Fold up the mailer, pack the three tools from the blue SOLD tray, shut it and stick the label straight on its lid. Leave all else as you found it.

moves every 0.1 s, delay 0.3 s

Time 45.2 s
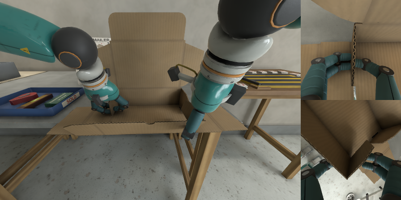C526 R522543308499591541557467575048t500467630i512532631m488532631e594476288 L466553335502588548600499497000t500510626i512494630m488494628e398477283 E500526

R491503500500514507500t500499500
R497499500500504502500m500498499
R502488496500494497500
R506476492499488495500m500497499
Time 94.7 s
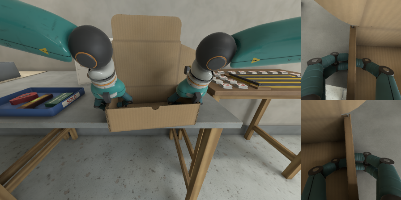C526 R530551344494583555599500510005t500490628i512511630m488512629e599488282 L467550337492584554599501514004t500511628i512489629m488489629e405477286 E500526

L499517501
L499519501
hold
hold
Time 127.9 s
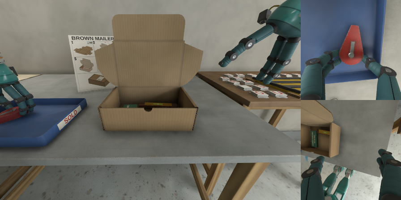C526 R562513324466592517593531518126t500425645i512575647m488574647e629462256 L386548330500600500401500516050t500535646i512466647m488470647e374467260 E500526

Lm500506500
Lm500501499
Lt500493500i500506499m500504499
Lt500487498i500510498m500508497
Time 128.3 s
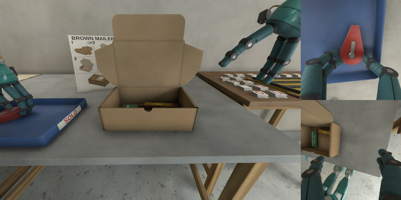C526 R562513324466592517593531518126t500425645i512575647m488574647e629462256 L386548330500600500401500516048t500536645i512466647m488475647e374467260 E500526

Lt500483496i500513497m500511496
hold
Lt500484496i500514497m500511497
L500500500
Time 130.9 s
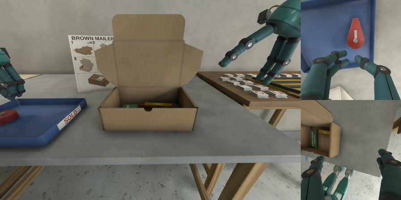C526 R562513324466592517593531518126t500425645i512575647m488574647e629462256 L388534330500600500401500516017t500520645i512482646m488488646e372461258 E500526

Lt500496500i500504500m500504500
Lt500496500i500505500m500504500
Lt500496500m500504500
Lt500496500i500504500
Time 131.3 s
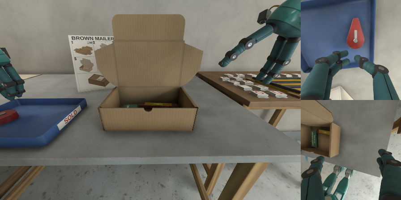C526 R562513324466592517593531518126t500425645i512575647m488574647e629462256 L388534330500600500401500516009t500516645i512487646m488492646e373461258 E500526

Lt500501500i500499500m500496500
L499501497500499500500t500510500i500489500m500484500
L497503494500498500500t500519500i500480500m500480500
L495504490500497500500t500525500i500477500m500474500
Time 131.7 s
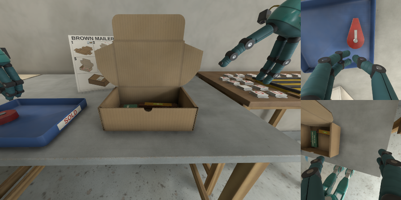C526 R562513324466592517593531518126t500425645i512575647m488574647e629462256 L388534330500600500401500516001t500511645i512491646m488495646e372461258 E500526

L494505487500497500500t500524500i500474500m500474500
L495506486500497500500i500482500m500480500
L495507487500496500500
L496507490
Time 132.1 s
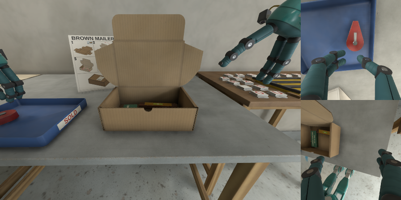C526 R562513324466592517593531518126t500425645i512575647m488574647e629462256 L387536326500600500401500513042t500532645i512472647m488473647e371460255 E500526

L497507493500498500500
L498507497
L499507499
L500507499
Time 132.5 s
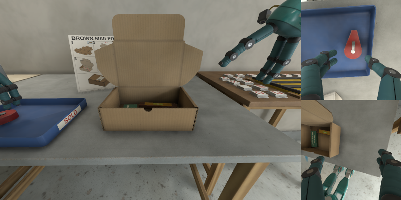C526 R562513324466592517593531518126t500425645i512575647m488574647e629462256 L385539322500600500400499509069t500544645i512458647m488458647e369460251 E500526

L500507499
L500507500
L500507501
L501507500
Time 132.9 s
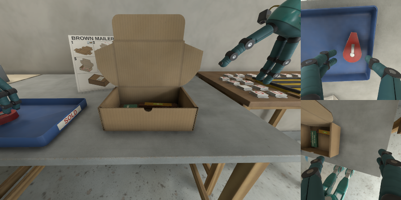C526 R563513324466592517593531518126t500425645i512575647m488574647e629462256 L384541321499600500400499508069t500544645i512458647m488457647e369461251 E500526

L500507500
L500507500
L500507500
L500507500
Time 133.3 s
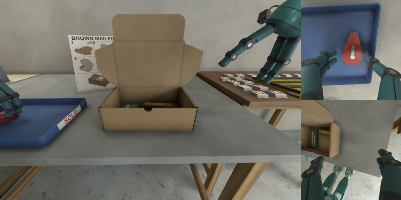C526 R562513324466592517593531518126t500425645i512575647m488574647e629462256 L384545321499600500400500508069t500544645i512458647m488457646e369462252 E500526

L500506500
L500504500
hold
hold
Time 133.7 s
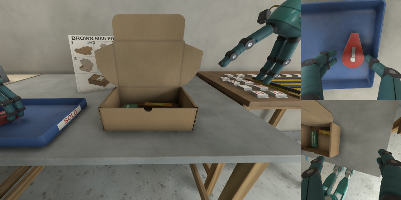C526 R562513324466592517593531518126t500425645i512575647m488574647e629462256 L384548321499600500400499508069t500544645i512458647m488457647e369464252 E500526

L500501500t500498500i500502500m500502500
Lt500495500i500505500m500505500
L500501500t500495500
Lt500495500i500505500m500505500
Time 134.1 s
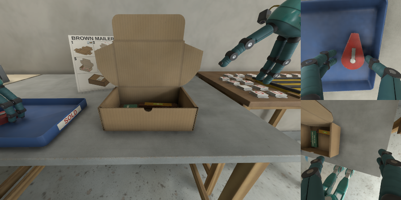C526 R562513324466592517593531518126t500425645i512575647m488574647e629462256 L384548321499600500400499508069t500544645i512458647m488457647e369464252 E500526

Lt500501500i500505500m500505500
Lt500501500i500505500m500505500
Li500505500m500505500
Li500505500m500505500
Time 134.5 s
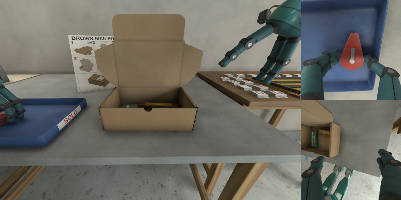C526 R562513324466592517593531518126t500425645i512575647m488574647e629462256 L384549321499600500400499508058t500539645i512463647m488463647e369464253 E500526

Li500505500m500505500
Li500505500m500505500
Li500505500m500501500
Li500505500m500499500
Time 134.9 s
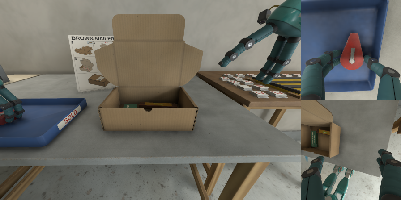C526 R562513324466592517593531518126t500425645i512575647m488574647e629462256 L384549321499600500400499508054t500540645i512469647m488468647e369464253 E500526

Li500505500
Lt500496499i500502499m500503499
Lt500488499i500507498m500509498
Lt500481497i500511497m500514497
Lt500479496i500515496m500515497
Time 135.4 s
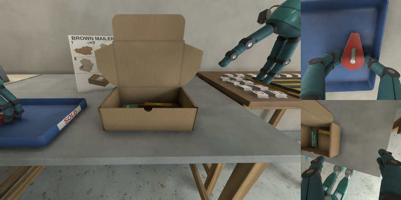C526 R562513324466592517593531518126t500425645i512575647m488574647e629462256 L384549321499600500400499508052t500541645i512473647m488469647e369464253 E500526

L500498500t500479495i500516495m500516496
L500494500t500477495i500518495m500518496
L500488501
L500482501
L500477500m500518495
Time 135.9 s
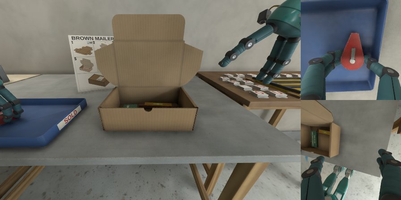C526 R562513324466592517593531518126t500425645i512575647m488574647e629462256 L384548321499600500400499508048t500538645i512474646m488472646e369464252 E500526

L500474499
L500475499
L500479500
L500488500
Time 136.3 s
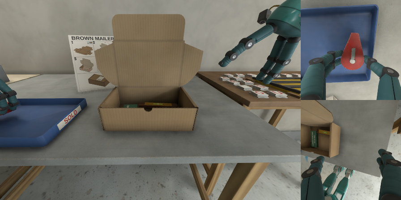C526 R562513324466592517593531518126t500425645i512575647m488574647e629462256 L384539321499600500400499508047t500538645i512474647m488472646e368460251 E500526

hold
hold
hold
L509494500500508500500
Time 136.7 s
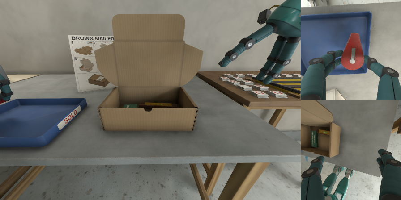C526 R563513324466592517593531518126t500425645i512575647m488574647e629462256 L384533321499600500400499508047t500538645i512474647m488472646e368458250 E500526

L521489500500518500500
L534490501500528500500
L542494501499536500500
L546496500499540500500e509501516
L547497500500541500500e510500517
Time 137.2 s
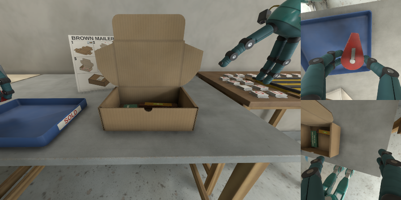C526 R562513324466592517593531518126t500425645i512575647m488574647e629462256 L390530321500600500403500525047t500538645i512474647m488472646e369458251 E500526

L547497500500541500500
L547497500500541500500
L546495500500541500500
L546496500500541500500
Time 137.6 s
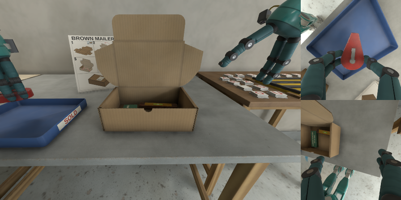C526 R563513324466592517593531518126t500425645i512575647m488574647e629462256 L410529321500600500434500575047t500538645i512474647m488472646e373459259 E500526

L546497500500541500500
L547497500500541500500
L547497500500541500500
L548497500500541500500e528502525
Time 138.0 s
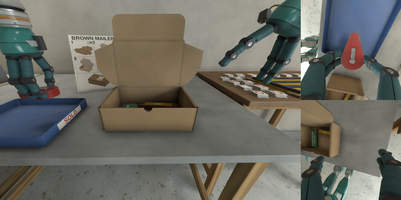C526 R562512324466592517593531518126t500425645i512575647m488574647e629462256 L430527321500600500489500599047t500538645i512474647m488472646e380461268 E500526

L553497500500540500500e533501527
L558497500500540500500
L564499499500539500500
L568499500500538500500
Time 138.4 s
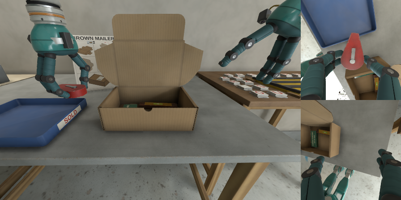C526 R562513324466592517593531518126t500425645i512575647m488574647e629462256 L450526321500600500548500588047t500538645i512474647m488472646e392463279 E500526

L571500499500538500500
L570501499501537500500
L565510499501533500500
L555521499500528500500
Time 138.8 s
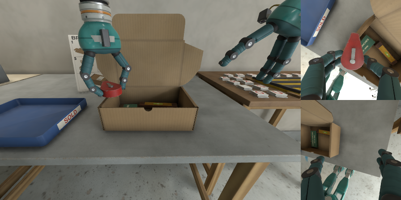C526 R562512324466592517593531518126t500425645i512575647m488574647e629462256 L478526322500600499588501547047t500538645i512474647m488472646e414465291 E500526

L532534499500517500500
L510542499
L499537500
L499525500
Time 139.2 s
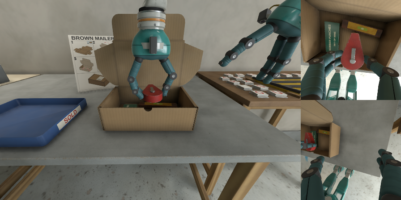C526 R562512324466592517593531518126t500425645i512575647m488574647e629462256 L504532321499600499600501503047t500538645i512474647m488472646e435470295 E500526

L499516502
L499512503
L499507503
hold
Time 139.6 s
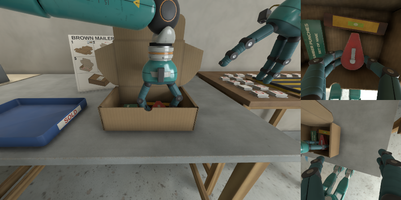C526 R562512324466592517593531518126t500425645i512575647m488574647e629462256 L504546321499600500600501501047t500538645i512474647m488472646e436477295 E500526

hold
hold
R500495505496505505500t500509500i500491500m500492500 L500501500t500488498i500509498m500509498
R500489510493510510500t500513500i500487500m500488500 L500502500t500499500i500501500m500501500
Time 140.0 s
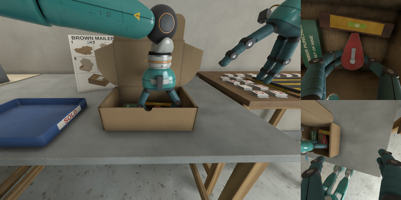C526 R562512324466592517593531518126t500425645i512575647m488574647e629462256 L504549322499600500600501502047t500538645i512474647m488472646e436478294 E500526

R500484514490513513500t500512500m500489500 L500501500t500502500i500499500m500499500
R500483515489514514500t500509500i500490500m500490500 L500497500t500503500i500497500m500497500
R500482516489515515500t500507500i500489500m500489500 L496483500t500503500i500496500m500496500
R501482515489516515500t500506500i500489500m500489500 L491466500500501500500t500505500i500490500m500490500
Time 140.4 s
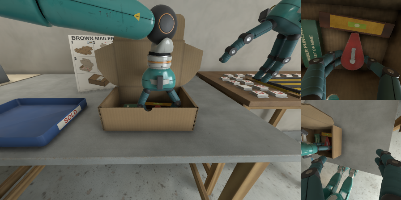C526 R562509326459590515591541506113t500435646i512564647m488564647e628462257 L504549322500600500600500502050t500539645i512473647m488471647e436478294 E500526

R500482515489516515500t500506500i500489500m500489500 L485453500i500490500
R500483515489515515500t500506500i500489500m500489500 L480450500t500501500m500494500
R500483515489515515500t500507500i500489500m500489500 L466460501t500497500
R499483515488516515500t500508500i500496500m500496500 L451475502t500496500
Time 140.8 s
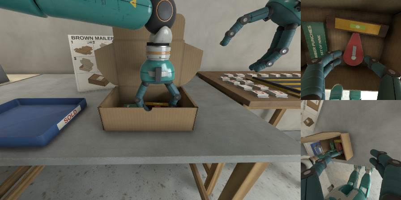C526 R562501333442581511578559478092t500443646i512552647m488552647e626464260 L502539322500600500600500501060t500543645i512467647m488465647e432471295 E500526

R496483516488516515500t500509500i500496500m500496500 L442484502
R491482517489515515500t500509500 L442489503500500497500
R480485517491513512500t500502500i500494499m500494499 L446505505499500484500
R469489517493510509500i500499500m500499500 L451520507499500470500e427521456
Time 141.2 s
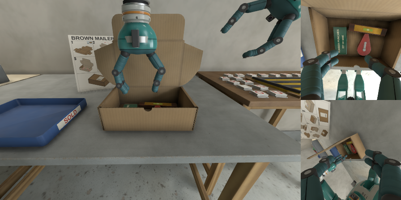C526 R562494340428568513555568452073t500452646i512542647m488542647e625466262 L485524323500600500600500501063t500542645i512461647m488461647e414464291 E500526

R460495516495506505500t500504500i500497500m500497500 L457528508499500465500
R459499513t500503500i500501500m500501500 L467528508501500467500
R467501509m500501500 L481528506501500479500
R477500506 L492524503501500491500
